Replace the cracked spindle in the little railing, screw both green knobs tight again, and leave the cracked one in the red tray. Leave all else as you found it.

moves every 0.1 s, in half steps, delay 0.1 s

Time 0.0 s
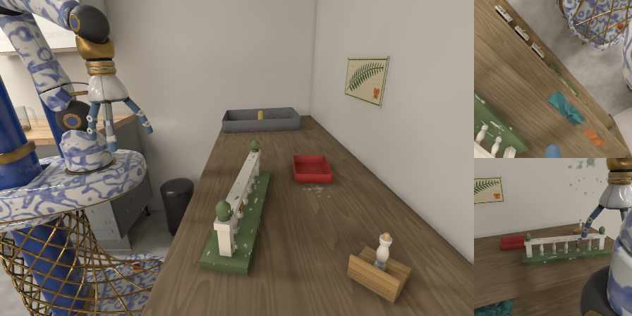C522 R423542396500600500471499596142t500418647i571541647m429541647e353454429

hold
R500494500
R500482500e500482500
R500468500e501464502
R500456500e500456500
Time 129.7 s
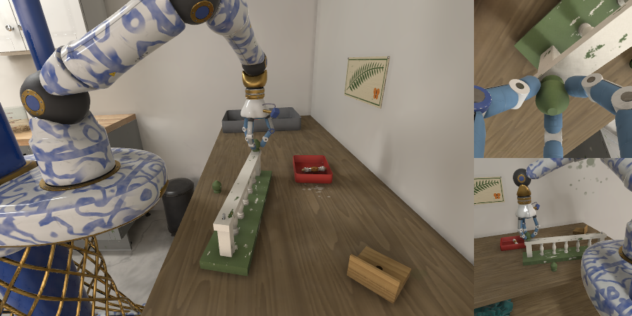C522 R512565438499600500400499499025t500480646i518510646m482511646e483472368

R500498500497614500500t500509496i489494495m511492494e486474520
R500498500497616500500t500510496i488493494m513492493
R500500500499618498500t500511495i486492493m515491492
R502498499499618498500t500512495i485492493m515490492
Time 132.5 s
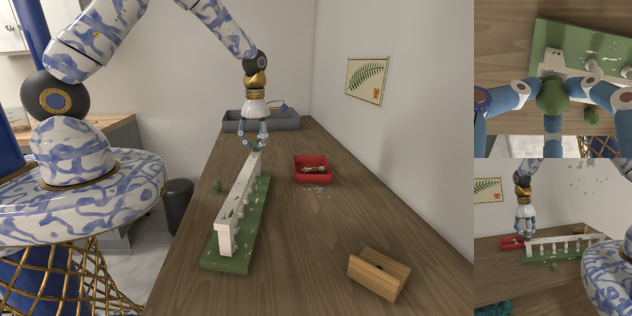C522 R512566438498600500447499415025t500479646i517510646m482510646e459453404

R502496499
R499494498
R499494498
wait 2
R500498500499498498500t500507498i493496497m508495497
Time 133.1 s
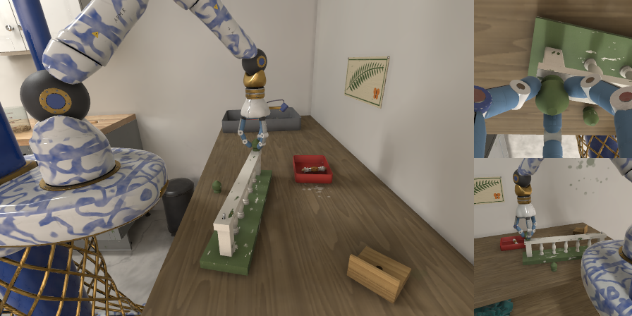C522 R512565438498600500447499415025t500479646i517510646m482510646e459452403

R500498500499494498500t500502499i498498499m503498499
R500496500500484500500t500499500i501500500m499500500
R500496500500468500500i501501500m499501500
R499498498500432500500t500498500i502501500m499501500
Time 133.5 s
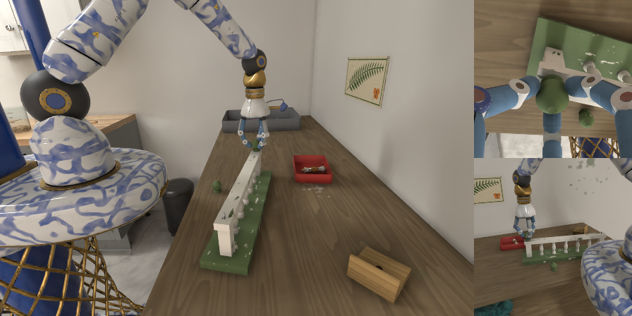C522 R512565438499600499455499411027t500478646i518510646m481510647e459452403

R497500500500400500500t500498500i502501500m498502500
R500498500500386500500t500497500i502501500e521502466
R500498500501384502500t500499500
R500500500501382502500t500499500i502501500
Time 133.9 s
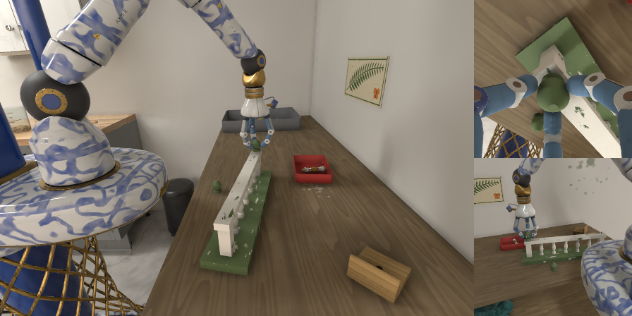C522 R512565438500600499539500408033t500475646i520512646m479512647e463453397

R497500500500382500500m499501500
R497500500500384500500
R499500498500384503500t500499500
R500500500500382503500
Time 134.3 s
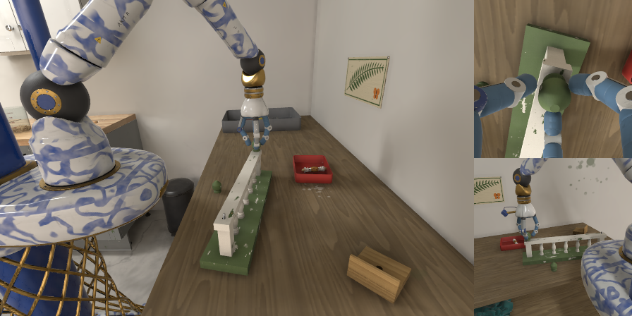C522 R511565438499600499596500472035t500475646i522512646m478513647e467454391

R500500500500384500500e522514468
R500500500500384500500
R502500499501384502500
R500500500501384502500
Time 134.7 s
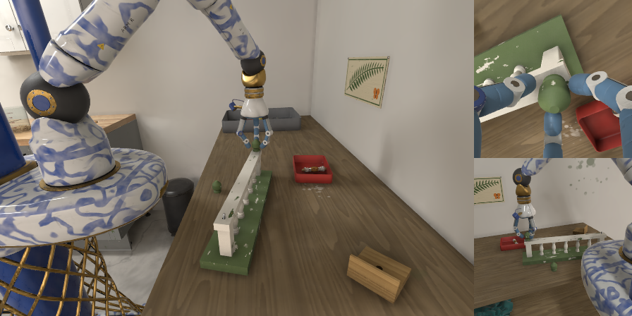C522 R512565438499600500582501557035t500474646i522512646m478513647e471457384

R500500500500382500500
R498500501500382500500
R500500500498384501500e524524469
R499500498498384501500
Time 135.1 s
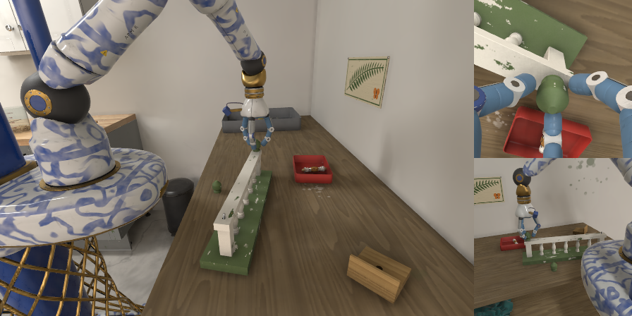C522 R512565438499600499508501600035t500474646i522512646m478513647e476461378

R499500498501382502500
R500500500501382502500
R500502500500384500500
R500502500500384500500e519530476
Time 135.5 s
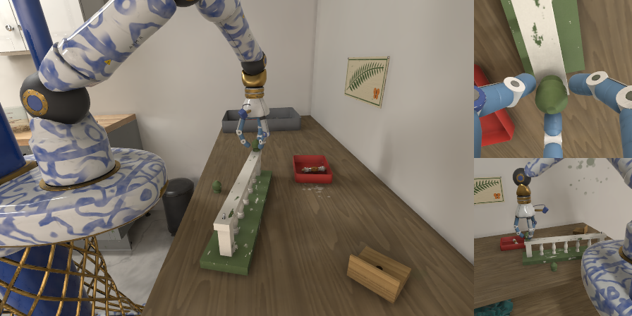C522 R512565438499600499427500569035t500474646i522512646m478513647e480466372

R500500500500382500500
R500500500501382502500
R497500500501392502500
R499500498500432500500
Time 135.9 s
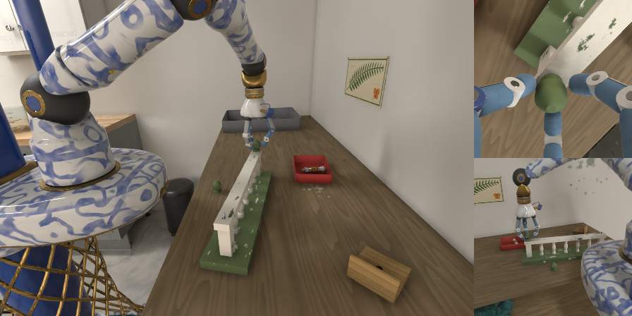C522 R512565438499600500401499489035t500474646i522512646m478513647e483473368

hold
hold
hold
hold
hold
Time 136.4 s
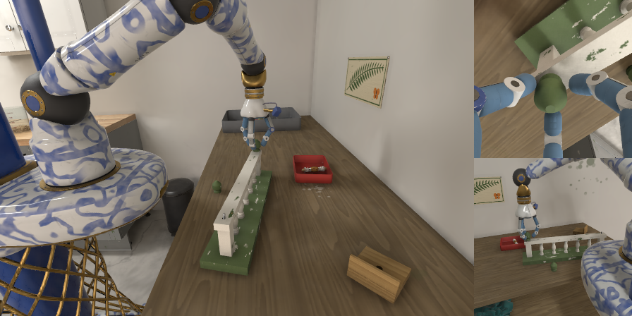C522 R512565438499600499402499479035t500474647i522512646m478513647e483473367

hold
R500502500
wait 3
R501498502t500505500i496498500m505497499
R504498502501504502500
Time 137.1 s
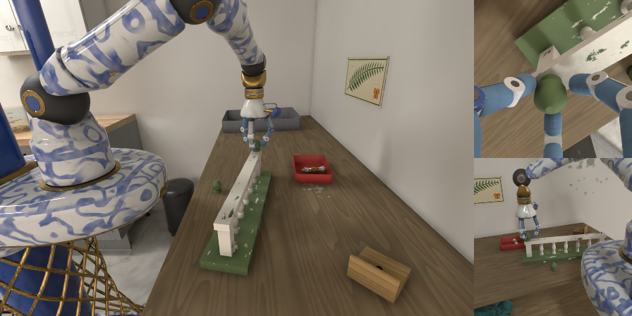C522 R512565438500600499402499479034t500475647i521512646m478513647e484473368

R503498500501506502500t500505500m505497500
R502500499500508500500t500501500i499500500m501499500e503504497
R500500500500514500500t500504498i495497497m506497497
R500502500500528500500t500507497i491494496m510494495
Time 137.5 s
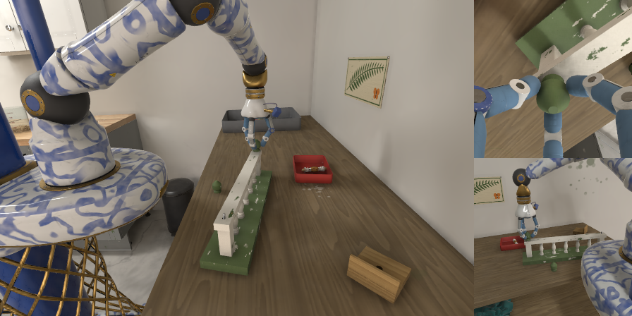C522 R512565438499600500401499486027t500479647i519511646m482511647e484474367

R500502500499564498500t500509496i489493495m511493494
R500500500499598498500
R502498499500614500500i488495495m510493495e486474517
R502498499500618500500t500510496i486494494m512492494
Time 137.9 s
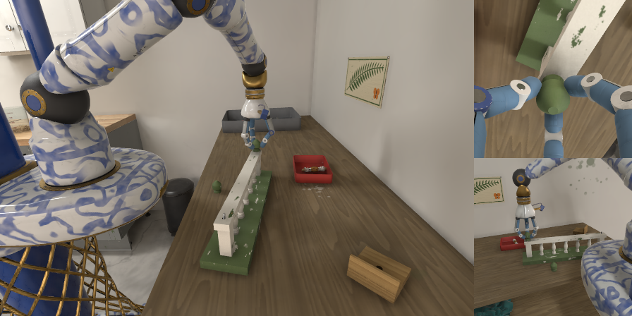C522 R512565438499600500413499549024t500480646i518510646m483510646e481469371

R500498500500618500500t500511495i485493493m514491493
R500498500497616500500
R500498500498618501500m514491492e483478526
R500498500500618500500
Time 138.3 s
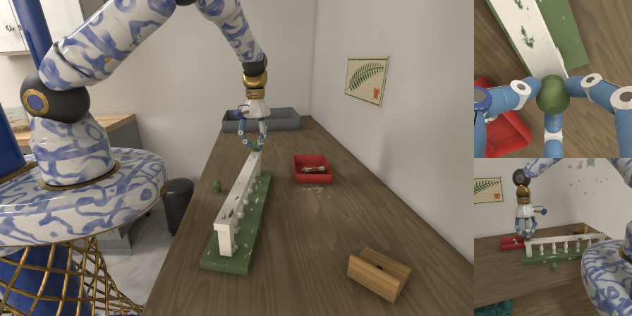C522 R512565438499600500483500599024t500480646i518510646m484510646e477463376

R500498500499616498500
R500498500499618498500
R500498500500618500500e481482524
R500498500500616500500
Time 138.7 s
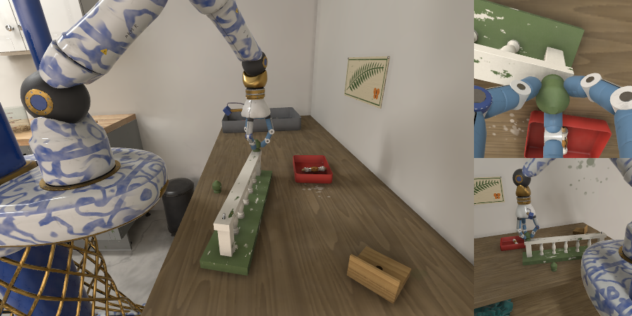C522 R512565438499600500566501575024t500480646i518509646m483510646e473458382

R500498500500616500500
R500498500499618498500
R500498500499618498500
R500498500500618500500e484490524
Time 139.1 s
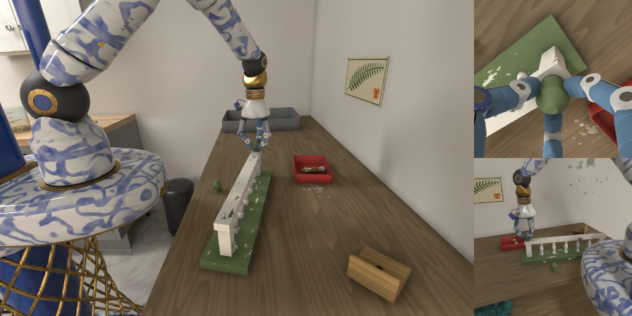C522 R512566438499600500600501507023t500480646i517509646m483510646e470456388

R500498500500616500500
R500496500500616500500
R500496500499618498500i485494493m513490493
R500498500499618498500
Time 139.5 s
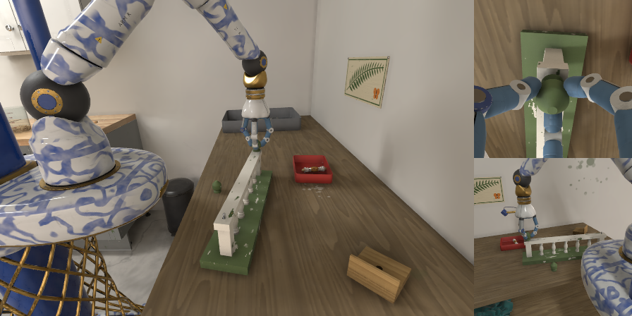C522 R512566438499600500568501427024t500480646i517509646m483510646e466454393

R500498500500616500500
R498496501500616500500e484498524
R500496500500618500500
R500496500500610500500
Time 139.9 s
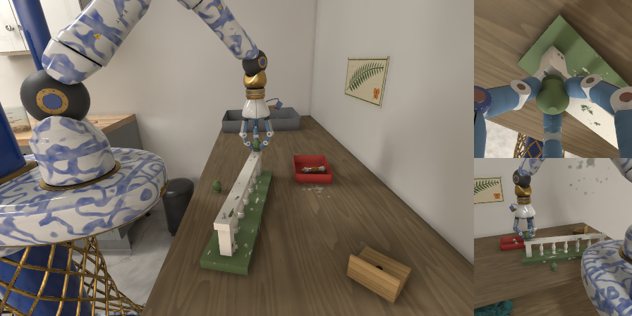C522 R512566438499600500475500403024t500480646i517510646m483509646e461453401

R500496500499568498500
hold
hold
R499498498500500500500i486493493m515491492
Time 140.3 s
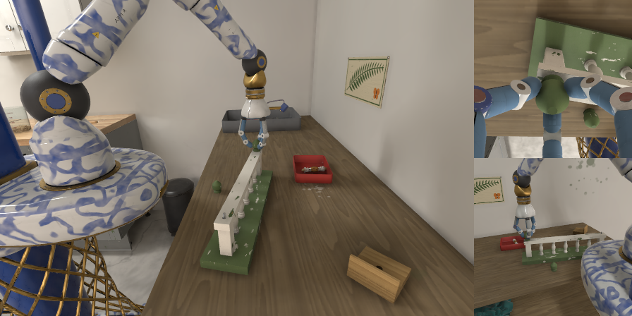C522 R512566438499600500447499415024t500480646i517510646m483509646e459453404

Rt500509496i489495495m511493494
R500496500500498500500t500503499i496498499m504498499
R500496500500492500500t500499500i500501500m499500500
R499498498500482500500t500499500i501501500m499501500
R499498498500468500500t500498500i502501500m499501500
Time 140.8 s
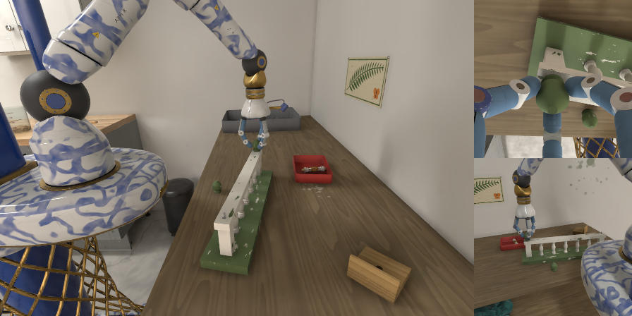C522 R512565438499600500453499412027t500478646i518511646m481510647e459453403

R500498500498434501500t500498500m498501500
R500498500500400503500i502501500
R500500500501386502500e521502466
R500500500501384502500t500499500i502500500m498501500
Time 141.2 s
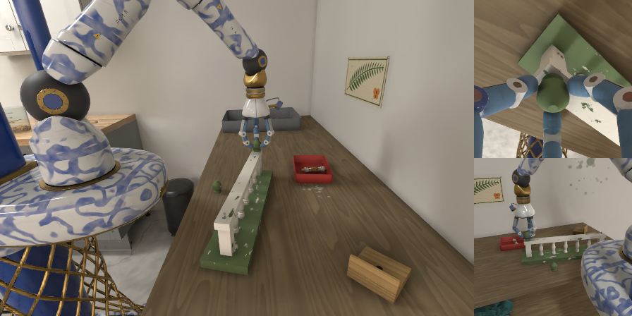C522 R512565438499600499517500402031t500476646i520512646m479511647e462453399

R500498500501384502500t500499500i502500500m498502500
R500498500501382502500t500499500i502501500
R499500498501382502500t500499500
R500500500500384500500
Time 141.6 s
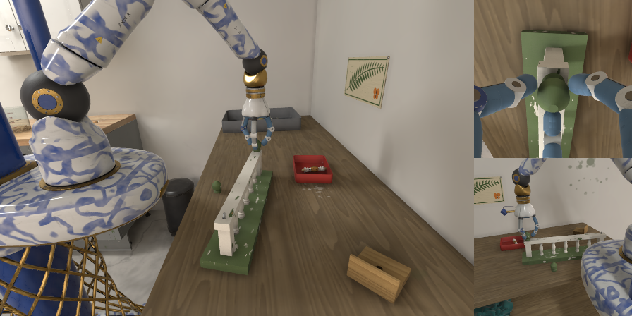C522 R512565438499600499588501452035t500475646i522513646m478512647e466454393

R500500500501384502500e521510466
R499500498501382502500
R502500499501384502500
R500500500501384502500
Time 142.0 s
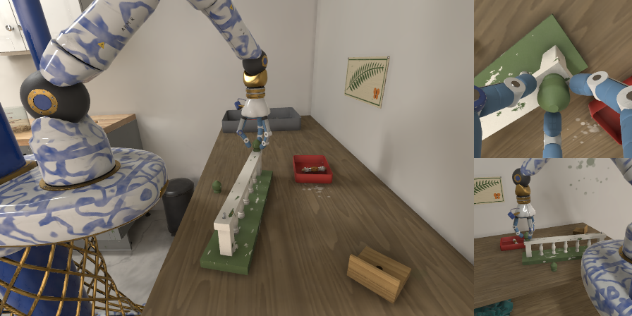C522 R512565438499600499596501527035t500474646i522513646m477513647e470456387

R500500500501384502500e522518468
R499500498501382502500
R500500500501382502500
R498500501500384500500
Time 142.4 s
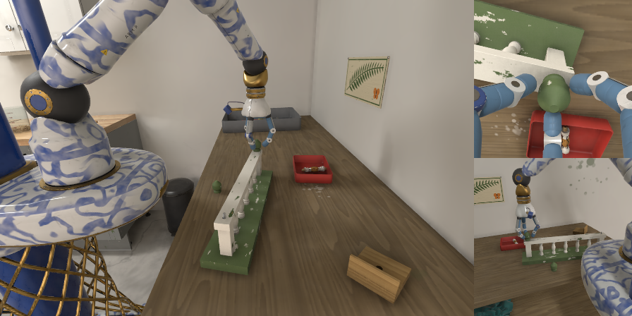C522 R512565438498600499529501596035t500474646i522513646m477513647e475461380

R500500500502384499500e519524470
R499502498501382502500
R500500500501382502500
R500500500501384502500
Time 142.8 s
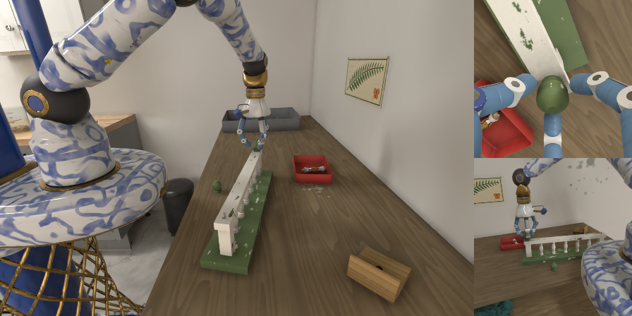C522 R512565438499600500444500583035t500474646i522513646m477513647e479466374

R497500500501384502500
R499500498502382499500e519530476
R500500500502382499500
R500502500501392502500
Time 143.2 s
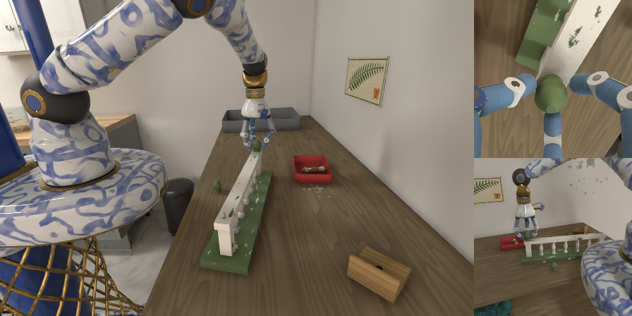C522 R512565438499600500400499509035t500474646i522513646m477513647e483472368

R500500500501432502500
R500500500500476500500
hold
hold
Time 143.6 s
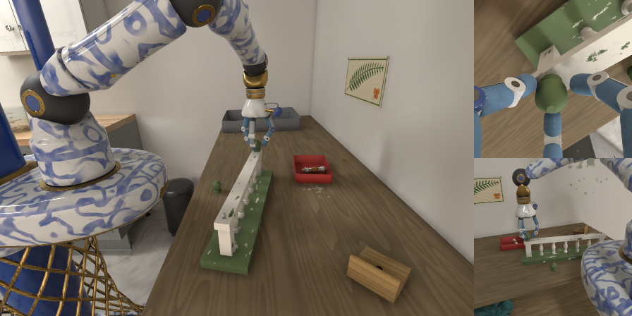C522 R512565438499600499402499478035t500474646i522513646m477513647e484474367

R500500500500502500500t500502500i498499500m503499500
R501500502502504499500t500504500i496498500m505498500
R501500502502506499500t500504500
R502500499500508500500t500504500i496498500m504498500
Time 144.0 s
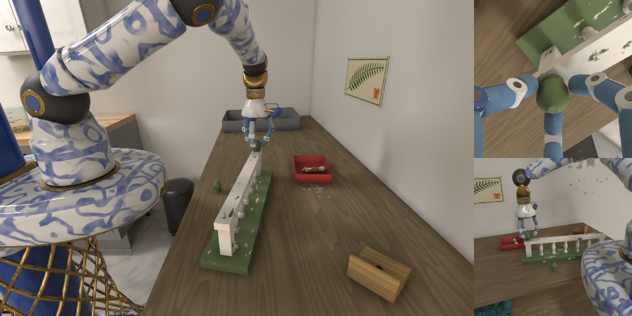C522 R513565438499600500402499481029t500478646i520512646m481511647e484474367

R500502500500514500500t500501500i498499500m502498499
R500502500500528500500t500505498i493495497m508495496
R500502500500564500500t500509496i488493494m513492493e494488508
R500500500500600500500t500508496i490494494m511493494
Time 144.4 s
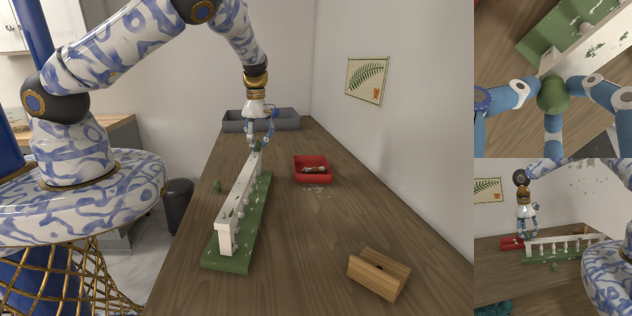C522 R513565438499600500400499499026t500479646i518510646m483511646e484473368

R502498499500614500500i489495495
R500498500498616501500t500509496i487495494m511492494e486474520
R500498500498618501500t500510496i486494493m513491493
R500498500499618498500i485494493m514490493
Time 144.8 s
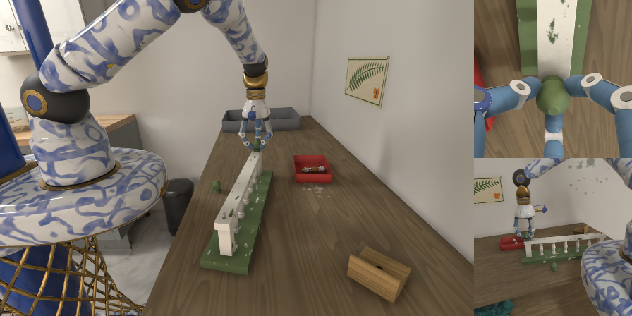C522 R513566438499600500442499582024t500480646i518510646m483510646e480466373

R499498498499618498500
R499498498500618500500m513490493e483480523
R502498499500616500500
R500498500500616500500
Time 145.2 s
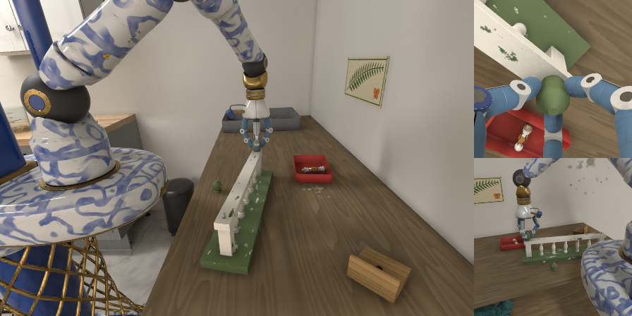C522 R513566438499600500527500596024t500480646i518510646m483510646e476461379

R500498500500618500500
R499498498500618500500
R499498498498618501500
R500498500500616500500e484488524
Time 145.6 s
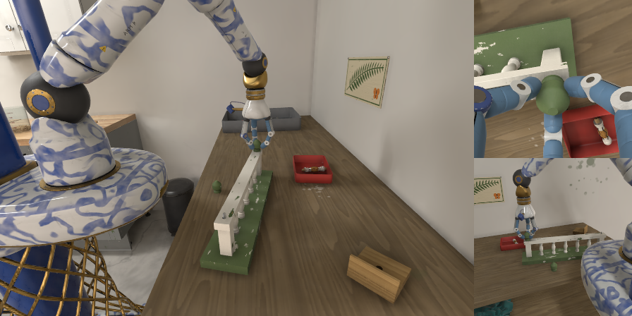C522 R512566438499600500592501539024t500480646i518510646m483510646e471457386

R500496500500616500500
R499496498500618500500
R500498500500618500500
R500496500499616498500
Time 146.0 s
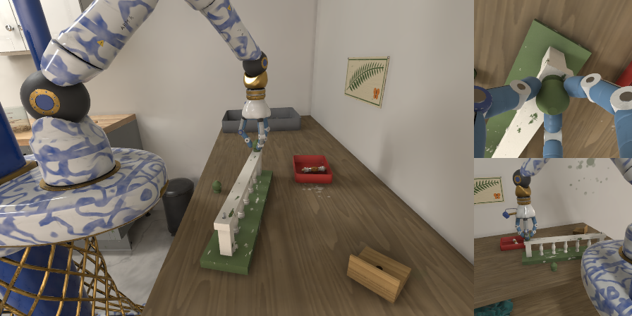C522 R512566438499600500588501453024t500480646i517510646m483510646e467455392

R500496500499618498500
R500496500500618500500
R499496498500616500500e484494522
R499498498499616498500
